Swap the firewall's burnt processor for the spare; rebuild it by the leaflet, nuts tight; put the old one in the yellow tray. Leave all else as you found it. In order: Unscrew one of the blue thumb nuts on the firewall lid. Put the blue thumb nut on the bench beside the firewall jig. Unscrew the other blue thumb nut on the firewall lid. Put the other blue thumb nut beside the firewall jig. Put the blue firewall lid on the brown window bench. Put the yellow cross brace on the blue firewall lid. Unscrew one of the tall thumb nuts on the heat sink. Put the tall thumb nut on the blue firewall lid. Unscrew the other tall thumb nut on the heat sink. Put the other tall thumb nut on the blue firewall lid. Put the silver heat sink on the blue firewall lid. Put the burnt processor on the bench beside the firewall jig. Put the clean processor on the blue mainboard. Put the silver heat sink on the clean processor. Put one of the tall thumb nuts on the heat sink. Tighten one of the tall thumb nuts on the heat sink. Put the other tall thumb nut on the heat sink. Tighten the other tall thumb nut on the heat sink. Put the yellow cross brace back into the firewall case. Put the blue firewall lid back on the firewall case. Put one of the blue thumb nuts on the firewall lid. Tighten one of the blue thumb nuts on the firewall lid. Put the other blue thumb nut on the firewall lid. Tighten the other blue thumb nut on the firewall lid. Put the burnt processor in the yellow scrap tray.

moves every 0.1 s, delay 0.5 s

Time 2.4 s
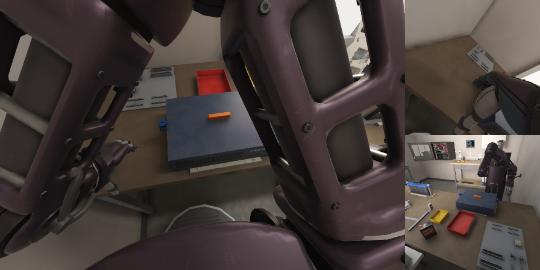C556 R454579277500600500483500599080t513490603i518589604m503590605r489590602l476588586e505498285 E490556

hold
R500499500
R500495500e500495500
R500489500e500489500
R500484499e499484500
R500480499e500480500
R499476500e501478500
R499473500e503476500
R500475500e502477500
R500477500e501478500
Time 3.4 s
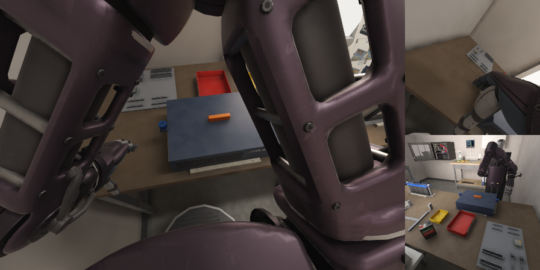C556 R454578277500600500483500599080t513490603i518589604m503590605r489590602l476588586e505496285 E490556

R500480500e499479500
R500480499e499479500
R500479499e500479500
R500479500e500479500
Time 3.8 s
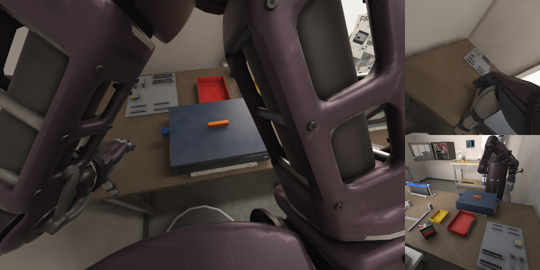C556 R454577277500600500483500599080t513490603i518589604m503590605r489590602l476588586e506496285 E490556

R500479500e500479500
R500480500e499479500
R499479500e499479500
R499478500e500478500
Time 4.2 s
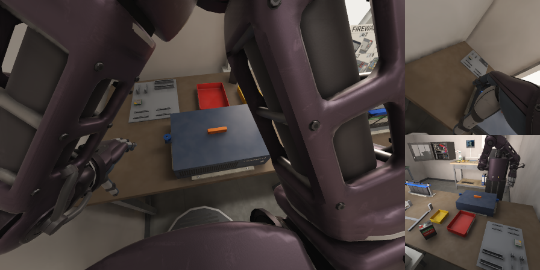C556 R454577277500600500483500599080t513490603i518589604m503590605r489590602l476588586e506496285 E490556

R500478499e500478500
R500479499e500478500
R500478500e500478500
R500478500e500478500
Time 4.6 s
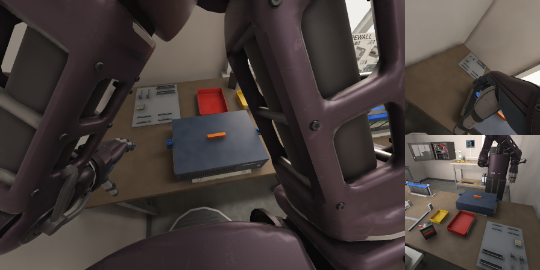C556 R454577277500600500483500599080t513490603i518589604m503590605r489590602l476588586e506496285 E490556

R500478500e500478500
R500479499e499479500
R500479500e500478500
R500480500e499479500
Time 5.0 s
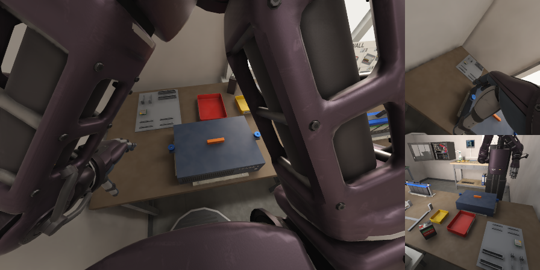C556 R454577277500600500483500599080t513490603i518589604m503590605r489590602l476588586e506496285 E490556

R499483500e497480500
R499489499e497486500
R500495499e499494500
hold
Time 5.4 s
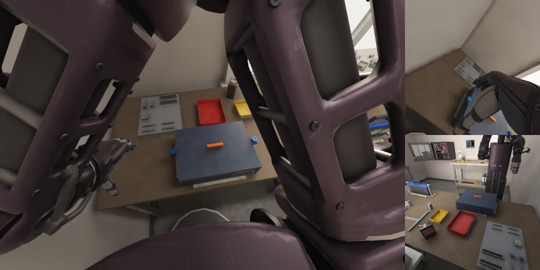C556 R454577277500600500483500599080t513490603i518589604m503590605r489590602l476588586e506496285 E490556

R500499500
hold
hold
hold
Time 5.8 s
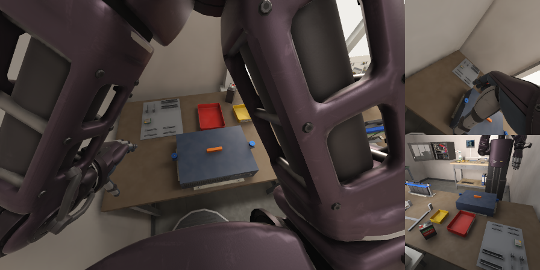C556 R454579277500600500483500599080t513490603i518589604m503590605r489590602l476588586e505498285 E490556

B495504506
B486514517
B475524530
B469529537
B471527534
